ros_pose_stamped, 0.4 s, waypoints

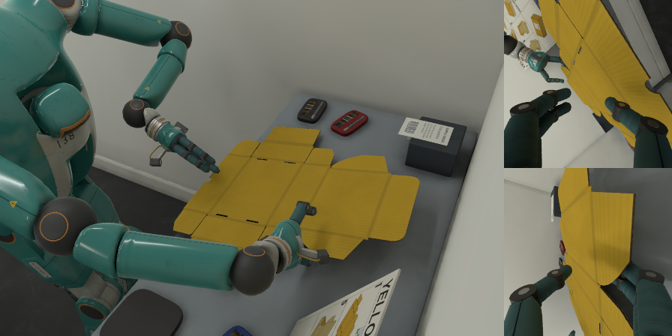R 688 -121 80, 30 82 -49, 1 -51 -86, 46, tips 0 -32 145, 12 32 147, -12 31 146. L 434 40 77, 86 -38 -33, -3 62 -79, 49, tips 0 34 145, 12 -32 146, -12 -32 146. Base. Camera 741 -689 759, -20 72 -67, 98 20 -8
right_pose: {position: {x: 0.6879, y: -0.1210, z: 0.0796}, orientation: {x: -0.859, y: 0.071, z: -0.136, w: 0.488}}
right_gripper: {position: 0.0464}
right_thumb: {thumb_x: 0.0000, thumb_y: -0.0322, thumb_z: 0.1455}
right_index: {index_x: 0.0115, index_y: 0.0316, index_z: 0.1468}
right_middle: {middle_x: -0.0115, middle_y: 0.0310, middle_z: 0.1463}
left_pose: {position: {x: 0.4342, y: 0.0400, z: 0.0767}, orientation: {x: -0.229, y: 0.782, z: -0.373, w: 0.444}}
left_gripper: {position: 0.0489}
left_thumb: {thumb_x: 0.0000, thumb_y: 0.0336, thumb_z: 0.1453}
left_index: {index_x: 0.0115, index_y: -0.0324, index_z: 0.1464}
left_middle: {middle_x: -0.0115, middle_y: -0.0323, middle_z: 0.1460}
base: {forward: 0.0000, left: 0.0000, turn_left: 0.000}

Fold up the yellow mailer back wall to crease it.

right_pose: {position: {x: 0.6885, y: -0.1208, z: 0.0801}, orientation: {x: -0.859, y: 0.072, z: -0.138, w: 0.487}}
right_gripper: {position: 0.0466}
right_thumb: {thumb_x: 0.0000, thumb_y: -0.0325, thumb_z: 0.1455}
right_index: {index_x: 0.0115, index_y: 0.0316, index_z: 0.1465}
right_middle: {middle_x: -0.0115, middle_y: 0.0310, middle_z: 0.1473}
left_pose: {position: {x: 0.4701, y: 0.0396, z: 0.0847}, orientation: {x: -0.133, y: 0.832, z: -0.301, w: 0.447}}
left_gripper: {position: 0.0621}
left_thumb: {thumb_x: 0.0000, thumb_y: 0.0411, thumb_z: 0.1453}
left_index: {index_x: 0.0115, index_y: -0.0402, index_z: 0.1464}
left_middle: {middle_x: -0.0115, middle_y: -0.0402, middle_z: 0.1460}
base: {forward: 0.0006, left: 0.0006, turn_left: 0.000}
